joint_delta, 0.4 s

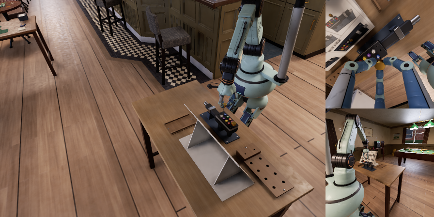R joints -31 21 99 -5 53 -165, 418 251 189, 0 0 -100, -95 -31 -1, 21, tips 0 -17 146, 16 9 146, -17 10 146. Torso joints 277. Base. Camera 1092 913 1003, -30 -68 -67, -88 47 -8

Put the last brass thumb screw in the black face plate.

R512519513495468493485t500507497i491494496m508495496 B500500500
